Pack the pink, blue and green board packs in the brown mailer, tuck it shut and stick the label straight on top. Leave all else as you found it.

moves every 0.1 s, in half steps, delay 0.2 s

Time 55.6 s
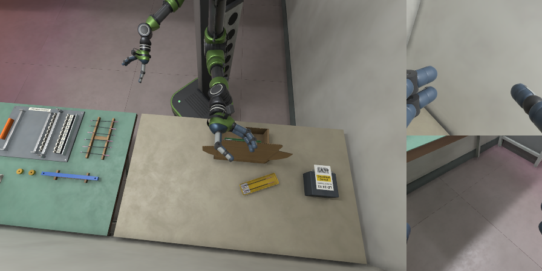C569 R390735443436557449431486571126t500425646i512574647m488574647e471667539 L524646296545493411413474458074t500546646i512455646m488455647e510678436

L372572506549548467500
L375578512551546467500
L375584516551542465500
L375588518553540463500
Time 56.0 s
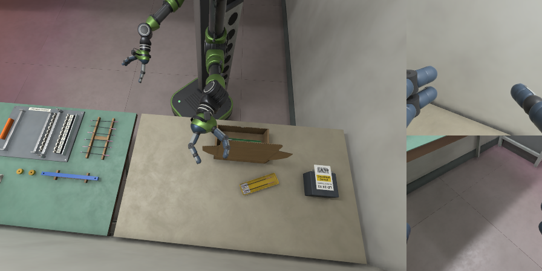C569 R390735443436557449431486571126t500425646i512574647m488574647e471667539 L504655295522508403403498477074t500546646i512455646m488455647e511678435

L375590520553538463500
L378592522553536463500
L380590524551532463500
L396580522543528466500
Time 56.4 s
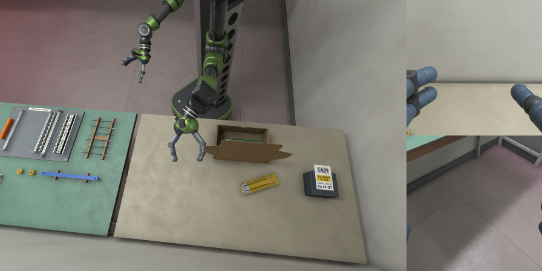C569 R390735443436557449431486571126t500425646i512574647m488574647e471667539 L480672298503536407403523506074t500546646i512455646m488455647e511678427

L418562520536520472500
L451538513522512482500
L477518508
hold
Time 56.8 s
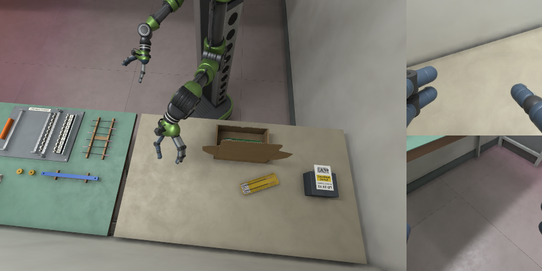C569 R390735443436557449431486571126t500425646i512574647m488574647e471667539 L463685302499557418411537527074t500546646i512455646m488455647e508678417

hold
hold
hold
hold
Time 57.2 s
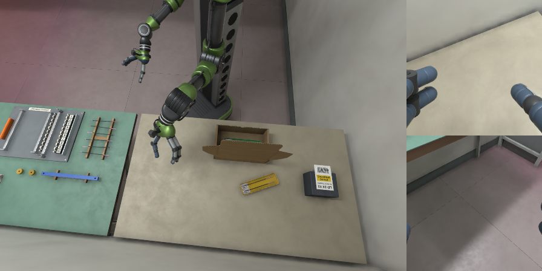C569 R390735443436557449431486571126t500425646i512574647m488574647e471667539 L462687302499560420412538529074t500546646i512455646m488455647e507678416

hold
R500498502
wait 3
R500496502 L500494502
R500484502e502486500 L500484502e500486500
R500468502e500468500 L500466502e500468500
R502450502e500452500 L502448502e500452498
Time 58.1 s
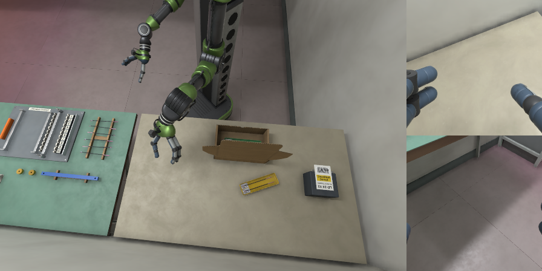C569 R390734443436557449431486571126t500425646i512574647m488574647e472666539 L461686302499560420412538530074t500546646i512455646m488455647e507678416

R502436502e502444502 L502434502e500446496
R502434502e502444502 L502434502e500446496
R500440502e502446500 L500438502e500446498
R500444500e500446500 L500444502e500446498
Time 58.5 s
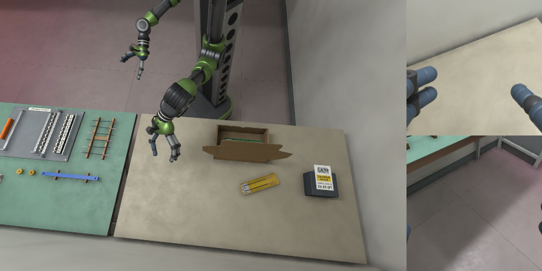C569 R390724443436557449431486571126t500425646i512574647m488574647e472658539 L462677302499560420412538530074t500546646i512455646m488455647e507670416

R500446500e500446498 L500444502e500446500
R500446500e500446500 L500446502e500446500
R500446502e500446500 L500446502e500446500
R500454502e498448498 L500454502e502446502
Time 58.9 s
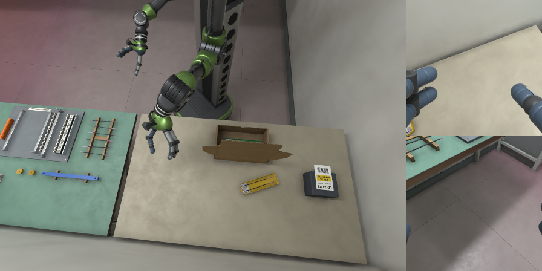C569 R390716443436557449431486571126t500425646i512574647m488574647e472651539 L462669302499560420412538530074t500546646i512455646m488455647e507663416

R502468502e498456496 L502466502e503454506
hold
R502494502
hold
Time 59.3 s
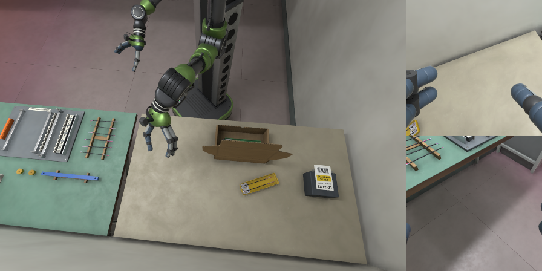C569 R390709443436557449431486571126t500425646i512574647m488574647e472642539 L462662302499560420412538529074t500546646i512455646m488455647e507654416

hold
B500501502
B499506510
B499513522
B498521534
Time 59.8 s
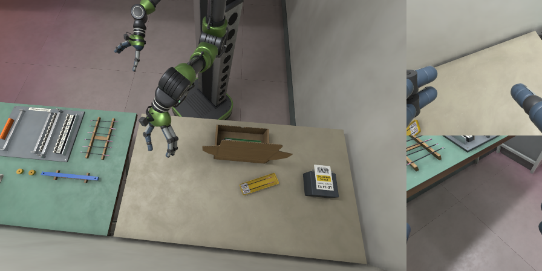C569 R390709443436557449431486571126t500425646i512574647m488574647e472641538 L462661302499560420412538529074t500546646i512455646m488455647e508653416

B497529544
B495535553
B494540562
B494544569
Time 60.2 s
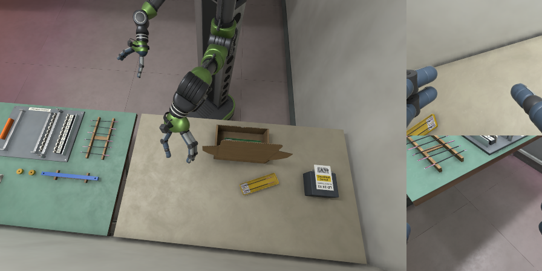C569 R399709429441557443425487564126t500425646i512574647m488574647e472641531 L484661295507560420410539521074t500546646i512455646m488455647e519653413

L502498504 B493547574
B492549577
B492550579
B492550579
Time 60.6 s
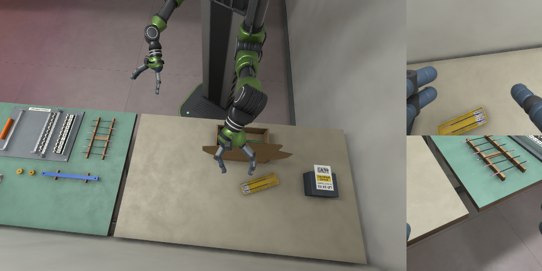C569 R430709396455557431412486546126t500425646i512574647m488574647e479641511 L543662285525560424408538500074t500546646i512455646m488455647e554653408

B492549578
B493547574
B494543569
B494539562
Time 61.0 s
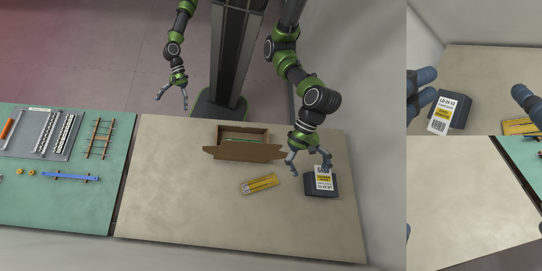C569 R468709372472557423404486524126t500425646i512574647m488574647e488641495 L604662290541560432410538479074t500546646i512455646m488455647e586653412

B495534553
B497528543
B498521533
B499514522
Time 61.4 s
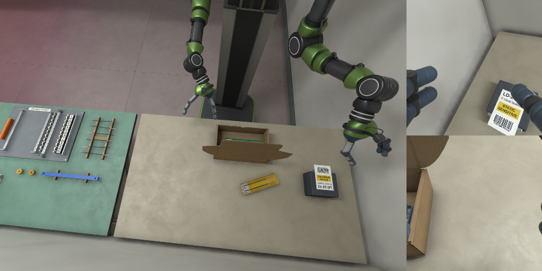C569 R497709361485557419401486509126t500425646i512574647m488574647e496641486 L644662301552560439414538465074t500546646i512455646m488455647e603653418

B499506511
hold
hold
hold
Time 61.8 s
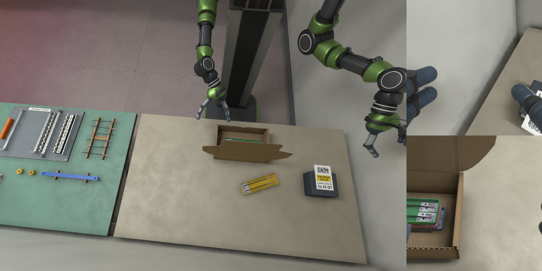C569 R510709357491557418401486501126t500425646i512574647m488574647e500641482 L661662308556560443417538459074t500546646i512455646m488455647e612653422

hold
hold
R503490488498494504500t500506500i500494500m500494500 L477512508500514498500t500493500i500507500m500506499
R502480474495488507500t500512500i500488500m500488500 L447522517500530496500t500488500i500512500m500511499
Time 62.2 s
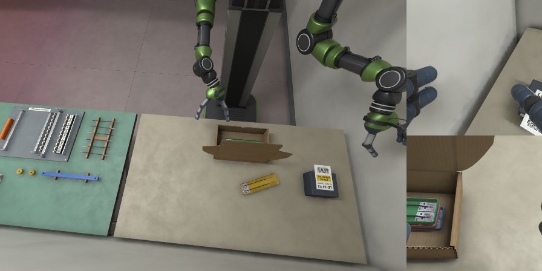C569 R509709357491557418401486501126t500425646i512574647m488574647e500641482 L660661308556560443417538459074t500546646i512455646m488455647e612653421

R500466458491478511500i500489500m500489500 L418534526499550494500m500511500
R499460448489470515500t500511499i500490499m500490499 L404540529499564492500t500493499i500506500m500506500
R498456442490464519500t500511500i500489500m500489500 L400542530499572492500t500498500
R496456440490462523500t500511500i500489500m500489500 L402542525499576492500t500493499i500505499m500505499
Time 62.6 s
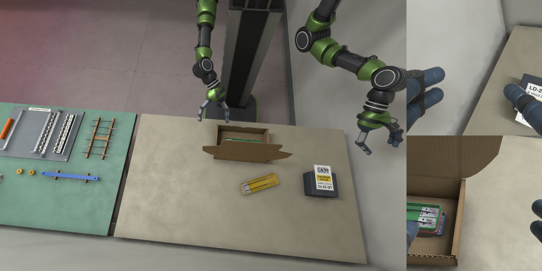C569 R510707354494555417402483496111t500435646i512563647m488563647e501642480 L654665310549559436413540470056t500537646i512464646m488463646e610653426

R492454442490462523500t500512500i500488500m500488500 L408542523499576492500t500486497i500511498m500511498
R485452445490462525500t500511500i500489500m500489500 L409540519499576492500t500501500i500500501m500501500
R477448450493462527500t500511500i500489500m500489500 L409538517499576492500i500497501
R472446455493462527500t500512500i500488500m500488500 L409536513499578492500
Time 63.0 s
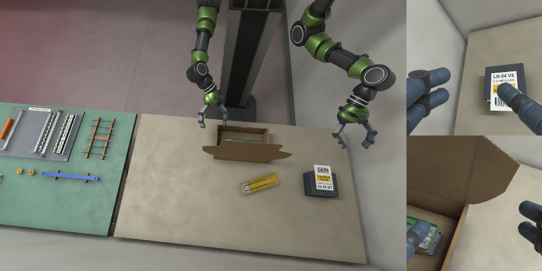C569 R510699344506550413407471477086t500448646i512551647m488551647e504646471 L637672314521557421411545508042t500529644i512470646m488469646e607653433

R466446459493462527500t500507500i500494500m500494500 L406536505499578492500
R462448459495462527500t500508499i500494499m500494499 L405538497499576492500
R460456456498462526500t500503500i500497500m500497500 L400540487499576492500
R457468448502462526500t500507499i500495499m500495499 L400542479499574492500
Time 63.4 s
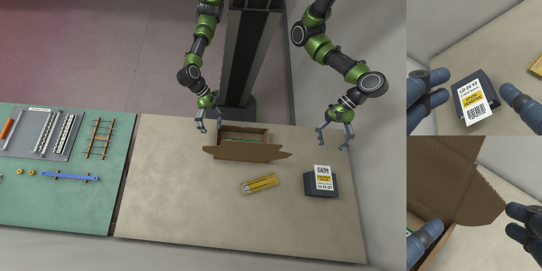C569 R505689335519547414422454458059t500462646i512538647m488538647e504651457 L619679316484556419428550549049t500534645i512468647m488467646e608653430

R456488442508462521500t500516496i500487498m500487498 L407538477499564492500
R456504440514464517500t500503500i500497500m500497500 L424532479499550494500
R463514447515470513500t500496501i500501501m500501501 L451520489500532496500
R472516460515478507500
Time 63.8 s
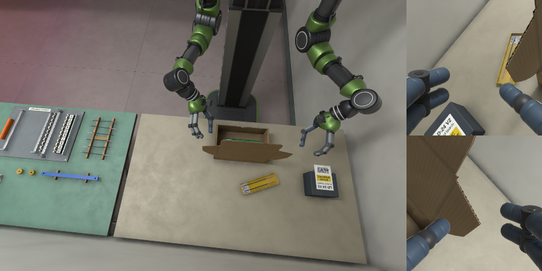C569 R499685326531552420440445441039t500473644i512529645m488529645e499653439 L602686312456557431455553572050t500534645i512467647m488467646e611653420

R486510477511486505500
hold
L500498502
R500500502
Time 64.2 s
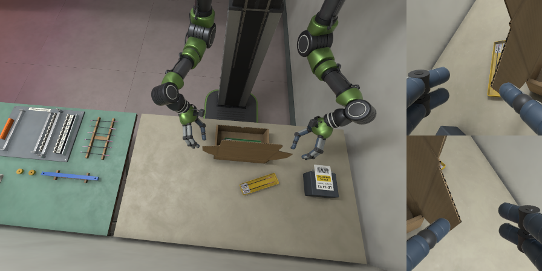C569 R495688319538558428450448431049t500466645i512533647m488533647e495653428 L597688311450558436463553576050t500534645i512467647m488467646e611652418

hold
hold
hold
hold
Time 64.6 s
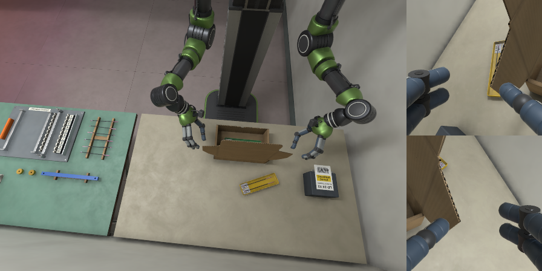C569 R495688319538559429451448430050t500466645i512533647m488533647e495652427 L597688311450558435463553576050t500534645i512467647m488467646e611652418

R502498504 L502498504
hold
L502500502
hold
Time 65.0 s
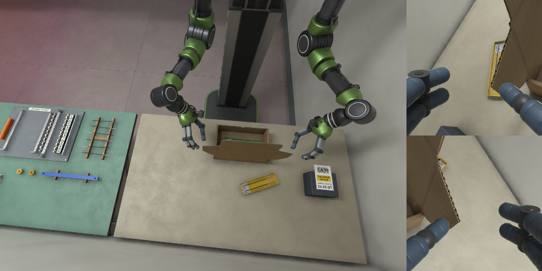C569 R495688319538559429451448430050t500466645i512533647m488533647e495652427 L597688311450558435463553576050t500534645i512467647m488467646e611652418

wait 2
L500498502
R504502502502498500500 L496502502502500500500
R510508501504498500500 L490508503504502500500
R518518498508494497500 L480516502508506499500
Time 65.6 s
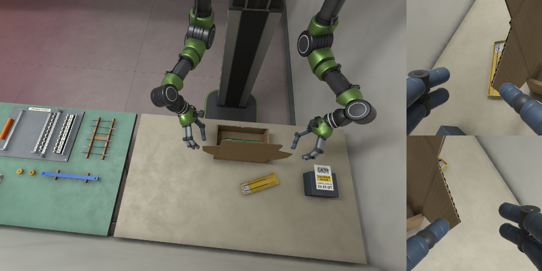C569 R495688319538559429451448430050t500466645i512533647m488533647e495652427 L597688311450558435463553576050t500534645i512467647m488467646e611652418

R528526495510492497500 L470524503510508499500
R532530495512490497500 L464528501512510499500
R536532495514490499500 L460532502514510499500
R532530497514490499500 L464528501514510499500
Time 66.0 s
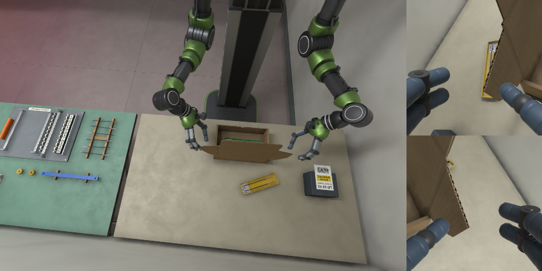C569 R498691319541562433453452426050t500466645i512533647m488533647e494652425 L594691311448561440466550580050t500534645i512467647m488467646e611652416

R528524497510492499500 L468524503512508499500
R520516500508494499500 L478516504508506499500
L488508503
hold
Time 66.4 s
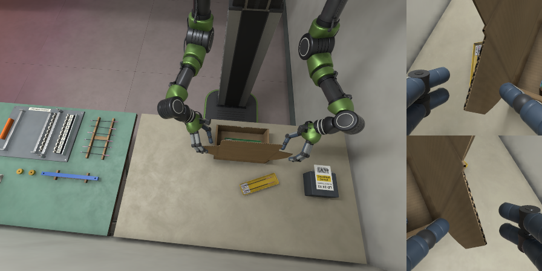C569 R504697318545566441457458420050t500466645i512533647m488533647e494651421 L587697311446566448471544585050t500534645i512467647m488467646e611651411

hold
hold
Rt500505500i500495500m500495500 Lt500495500i500505500m500504500
hold
Rt500505500i500495500m500495500 Li500505500m500504500
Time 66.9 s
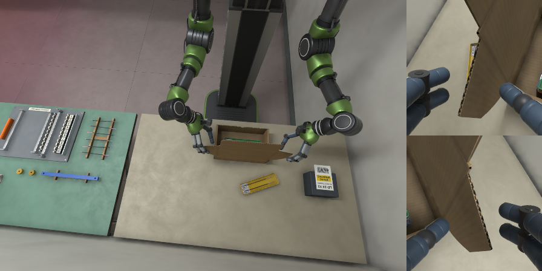C569 R504697318546567441458459419049t500467645i512532647m488532647e494651420 L587697312445566448471543586049t500534645i512468647m488468646e611651411

R500500502t500505500i500495500m500495500 Lt500495500i500505500m500504500
Rt500505500i500495500m500495500 Li500505500m500504500
Rt500505500i500495500m500495500 Lt500496500i500505500m500504500
Rt500505500i500495500m500495500 Lt500496500i500505500m500504500
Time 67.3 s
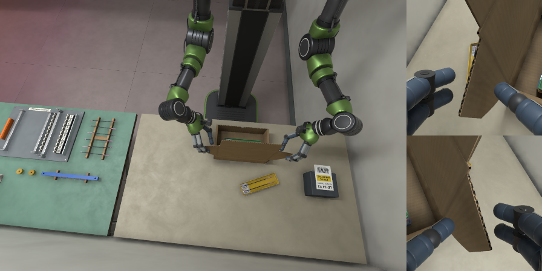C569 R504697318546567441458459420036t500473645i512526647m488526647e494651420 L587697311445566448471543586037t500527645i512474647m488473646e611651411

Rt500505500i500495500m500495500 Lt500496500i500505500m500504500
Rt500505500i500495500m500495500 Lt500496500i500505500m500504500
Rt500505500i500495500m500495500 Lt500496500i500505500m500504500
Rt500505500i500495500m500495500 Lt500496500i500505500m500504500
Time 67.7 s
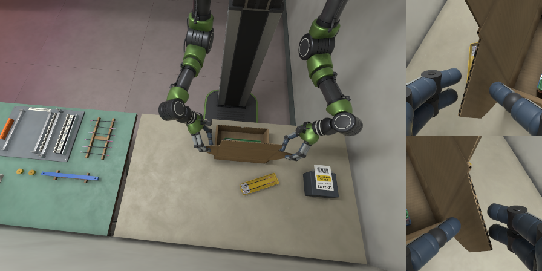C569 R504697318546567441458459420026t500478645i512521647m488521647e494651420 L587697311445566448471543585028t500523645i512479647m488477646e611651411

Rt500505500i500495500m500495500 Lt500496500i500505500m500504500
Rt500505500i500495500m500495500 Lt500496500i500505500m500504500
Rt500505500i500495500m500495500 Lt500496500i500505500m500504500
Rt500505500i500495500m500495500 Lt500496500i500505500m500504500
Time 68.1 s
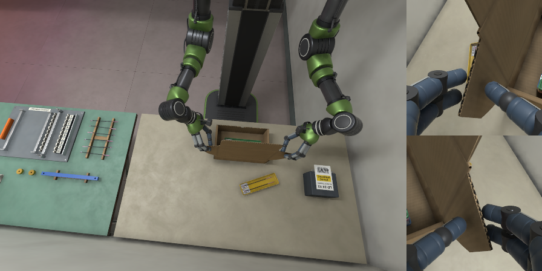C569 R504697318546567441458459419013t500485645i512515647m488515647e494651420 L587697311445566448471543586017t500518645i512486647m488482646e611651411

Rt500505500i500495500m500495500 Lt500496500i500505500m500504500
Rt500505500i500494500m500494500 Lt500496500i500505500m500504500
Rt500503500i500494500m500499500 Lt500496500i500506499m500504500
Rt500505498i500496498m500495498 Lt500496500i500505499m500504500
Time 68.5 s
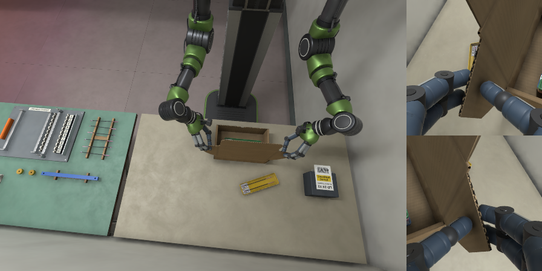C569 R504697318546567441458459420004t500490646i512510647m488511647e494651420 L587697311445566448471543586009t500514645i512490647m488486646e611651411

Rt500515492i500488494m500487494 Lt500501500i500501499m500504500
Rt500524485i500481489m500479489 Lt500501500m500504500
Rt500526483i500479488m500478488 Lm500504500
Rt500525485 Lm500505500
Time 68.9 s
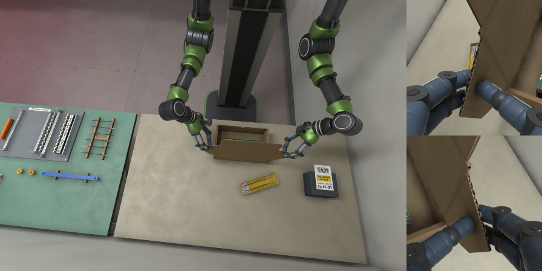C569 R504697318546567442458459419000t500492645i512508647m488509647e494651420 L587697312445566448471543586004t500513646i512492647m488490646e611651411

Rt500524486i500479489 L500500502m500502500
R500496504502504500500t500523486m500478489 L501500506502496500500t500489496i500508497m500506497
R501496508506512497500 L499498510508488501500t500480490i500515493m500514493
R503496514512522497500 L497496514514478501500t500473484i500521489m500520489
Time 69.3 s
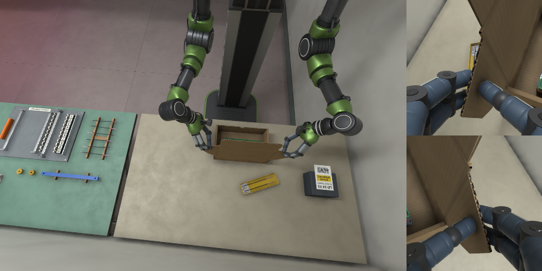C569 R504697318546567442458459419000t500493644i512508646m488508646e494651420 L587697311445566448471543586004t500513645i512492646m488493647e611651411

R506496518518532494500 L496496518520468502500t500476485
R508496521521538492500 L494496523522462504500t500477487m500520489
R512498525523542488500 L493496527525458508500m500521489
R515498527521542486500 L491498529523456510500m500521488
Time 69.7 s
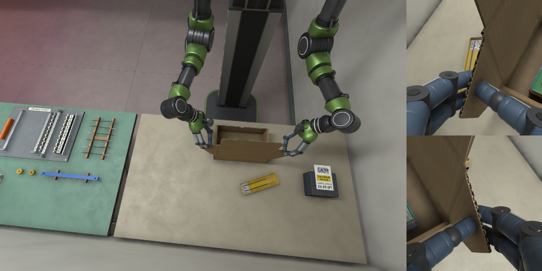C569 R505697319539571441447466423000t500493644i512507646m488509647e495652422 L587697313452570447460536584000t500509643i512495645m488493646e610652413

R517498527519544484500 L489498529521456514500
R519500528514542481500 L485500530518456516500
R521502528512542479500 L481502532516456521500
R523504530508542475500 L481504532512456523500
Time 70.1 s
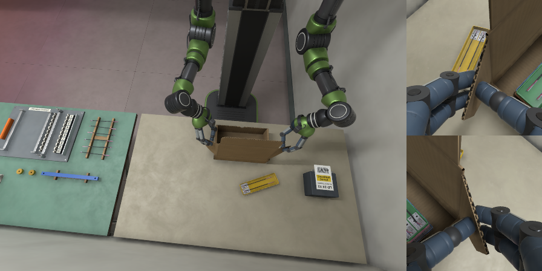C569 R506697323530575442427479435000t500493644i512506646m488509647e496653428 L586697318461575446438522575000t500509643i512496645m488493646e609652419

R525504530503542474500 L479504534508456525500
R525506530499542472500 L479506534505458528500
R525508530495540470500 L479506534501460530500
R525510530491538469500 L479508532497460532500i500518491m500518491
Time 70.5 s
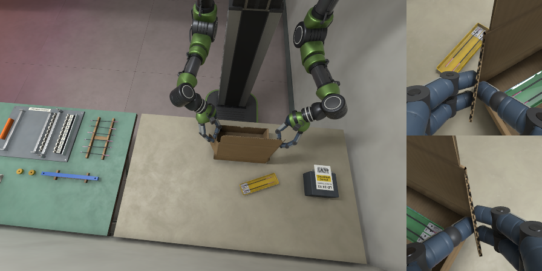C569 R509698328525574438411492454000t500493644i512506646m488507646e498653437 L583698322466574442419509558000t500509644i512496645m488495645e608653429

R527512530487536469500 L477510532491462533500
R525514530483534469500 L477514532487464533500
R525518530479532470500 L479516532481466534500
R523522532473532472500 L479520534477468532500
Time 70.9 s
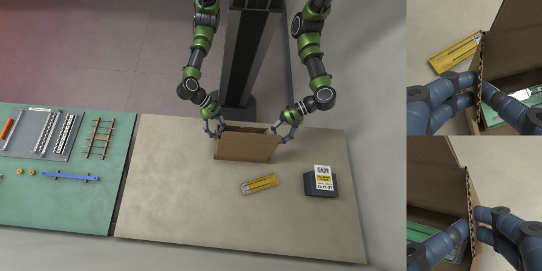C569 R513699331523567430403506475000t500492644i512506646m488507645e501652449 L580699327468567434408494538000t500510644i512495645m488495644e607652441

R523524534467530475500i500481490m500481490 L481524536471470529500
R520532538462526482500 L486530540464474524500
R514540543457518488500 L492538543457482516500
R510546545451512497500t500525485m500483492 L496546545453490511500t500475485m500516492
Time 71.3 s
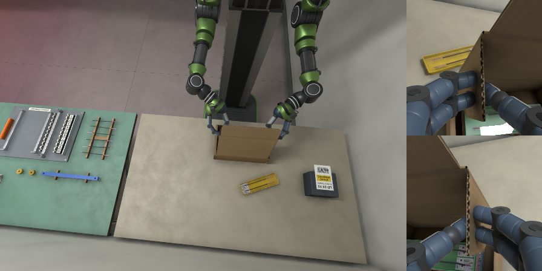C569 R517702336518552417402519491000t500492645i512506645m488506645e502650460 L577702332471552420404481522000t500510644i512495645m488496644e608650453

R508550543450506501500 L498550544450494507500
R506554542448502503500 L500552540450498505500
R503556536448498505500 L501554536448502503500
R499556532449494509500 L505556530448506499500
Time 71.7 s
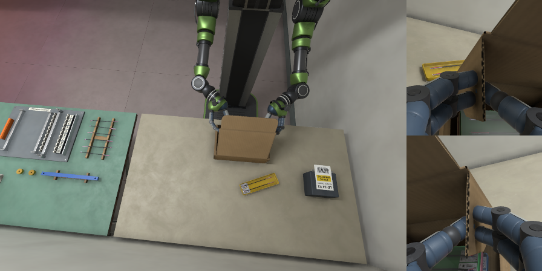C569 R518708342513528405402520493000t500492645i512506645m488506645e501648466 L576708338474528407404480521000t500510644i512496645m488496644e609648458

R497556526451490513500 L506554526449510493500
R496550522455490516500 L508548519455510490500
R496540516463490514500 L506540516463510491500
R497528512475494510500 L503526510473508495500
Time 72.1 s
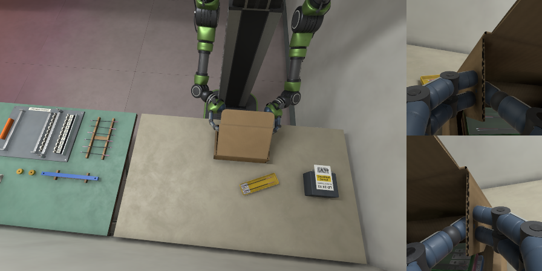C569 R518717347515501401402512485000t500492645i512506645m488506645e501651455 L577717343472501404405488528000t500510644i512496645m488496644e608651448

L501514506
Rt500526484i500482491
R502500504
hold
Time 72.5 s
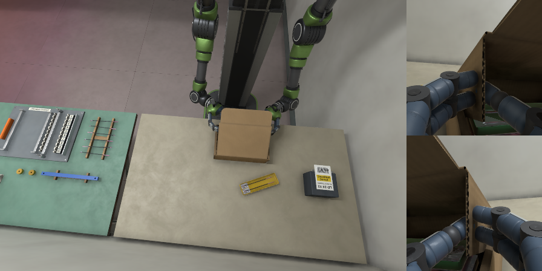C569 R517721348518489402402505481000t500492645i512506645m488506645e499653441 L578721344468488406406495533000t500510645i512496645m488496644e608653433

hold
Rt500520489i500486494m500487495 Lt500480489i500513494m500512495
Rt500507497i500495498m500495498 Lt500493497i500504498m500504498
Rt500499500i500501500m500501500 Lt500501500i500499500m500499500
Rt500498500i500502500m500502500 Lt500502500i500498500m500498500
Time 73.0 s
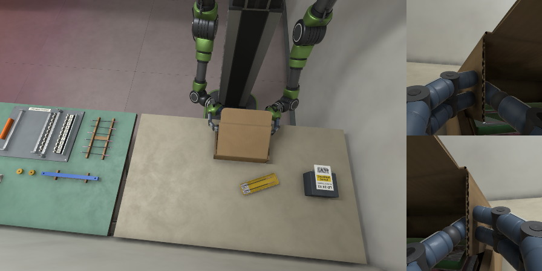C569 R517721349518488402402505481000t500492645i512506645m488506645e499653440 L578721344468488406406495533000t500510645i512496645m488496644e608653432

Rt500497500i500503500m500503500 Lt500503500i500497500m500497500
Rt500496500i500504500m500504500 L500498502t500504500i500496500m500496500
Rt500488500i500513501m500514501 Lt500512500i500484501m500484501
Rt500481500i500523500m500523500 Lt500520501i500474501m500473501
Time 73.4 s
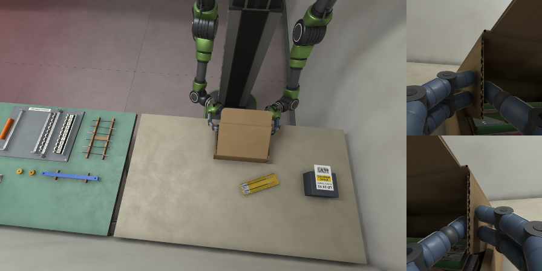C569 R517721349518488402402504481004t500488645i512510646m488510646e499653440 L578721344468488406406495533004t500513645i512492645m488492645e608653432

Rt500481500i500521501m500526500 Lt500517500i500479501m500471500
Rm500514500 Li500486500m500485500
Ri500505500m500504500 Lt500504500i500495500m500497500
Lm500503501
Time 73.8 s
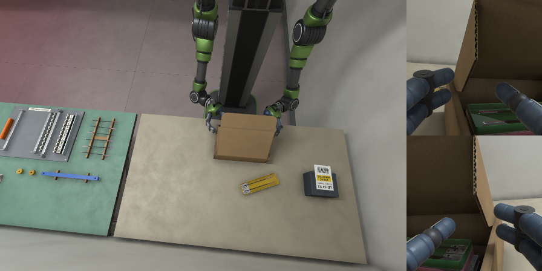C569 R518721349519488402402504481045t500470646i512530646m488533646e499653440 L578721344467488406406495533046t500532646i512470646m488466646e608653432

hold
hold
R500498504 L500498504
R498496516 L504496516498496498500
R491492533 L509492533498494498500
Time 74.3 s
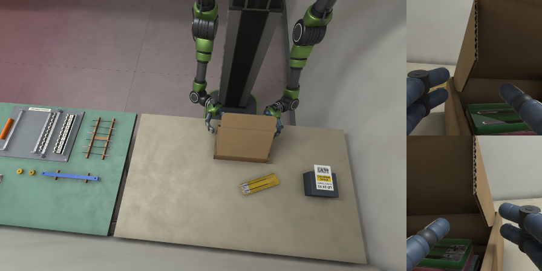C569 R518721349519488402402504481050t500466645i512533646m488533646e499653440 L578721344467488406406496533050t500534646i512467646m488467647e608653432

R471486549504498500500 L512478561494492499500
R447484551514498499500 L510460583492492499500
R415488514528496499500 L492436587486500499500
R390494468544494500500 L475418577480508498500
